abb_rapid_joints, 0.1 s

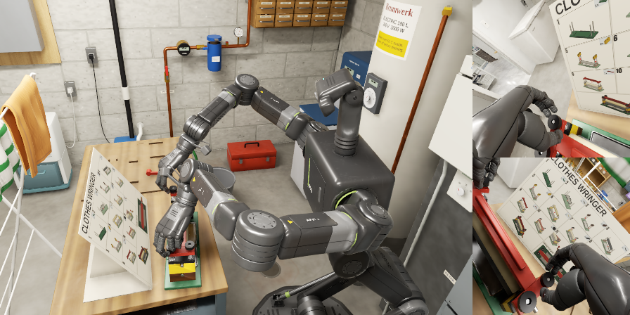R joints 121 44 -114 104 84 -50 38, 541 -147 156, 0 -1 -100, 90 45 0, 30, tips 15 24 124, 24 70 125, 7 70 125, -10 41 66, -21 39 59. L joints 112 23 -102 95 73 -102 119, 534 122 154, 0 -1 -100, -63 -77 0, 30, tips 15 -24 125, 24 -70 125, 7 -69 126, -10 -40 66, -21 -39 60. Torso joints 238. Base. Camera 443 807 881, -10 -84 -54, -99 10 3
T_ROB_R: MoveAbsJ [121.0,44.2,-113.7,103.9,84.4,-49.7,37.8], vmax, fine, tool0;
T_ROB_R: g_MoveTo 30.5;
T_ROB_R: Set_thumb [14.9,24.2,124.1];
T_ROB_R: Set_index [23.5,69.7,125.2];
T_ROB_R: Set_middle [6.7,69.7,125.2];
T_ROB_R: Set_ring [-9.7,40.6,65.8];
T_ROB_R: Set_little [-21.1,39.1,59.5];
T_ROB_L: MoveAbsJ [111.8,22.5,-101.5,95.3,72.9,-102.4,119.4], vmax, fine, tool0;
T_ROB_L: g_MoveTo 30.2;
T_ROB_L: Set_thumb [15.4,-24.3,124.9];
T_ROB_L: Set_index [23.9,-69.8,125.4];
T_ROB_L: Set_middle [6.6,-69.1,125.8];
T_ROB_L: Set_ring [-9.7,-40.1,66.3];
T_ROB_L: Set_little [-21.1,-39.1,59.5];
Set_torso [237.9];
Set_base [0.0,0.0,0.0];

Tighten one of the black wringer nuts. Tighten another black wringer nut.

T_ROB_R: MoveAbsJ [114.3,46.2,-106.9,97.5,100.6,-48.6,3.0], vmax, fine, tool0;
T_ROB_R: g_MoveTo 30.9;
T_ROB_R: Set_thumb [15.1,24.2,124.1];
T_ROB_R: Set_index [23.7,70.2,125.3];
T_ROB_R: Set_middle [6.7,69.6,125.2];
T_ROB_R: Set_ring [-9.8,40.6,65.9];
T_ROB_R: Set_little [-21.4,39.1,58.8];
T_ROB_L: MoveAbsJ [115.9,15.1,-109.9,85.1,85.9,-104.9,134.7], vmax, fine, tool0;
T_ROB_L: Set_thumb [15.2,-23.9,124.9];
T_ROB_L: Set_index [23.6,-70.2,125.5];
T_ROB_L: Set_middle [6.6,-69.4,125.8];
T_ROB_L: Set_ring [-9.8,-40.2,65.7];
T_ROB_L: Set_little [-21.3,-39.5,59.2];
Set_torso [240.1];
Set_base [0.1,0.0,0.0];
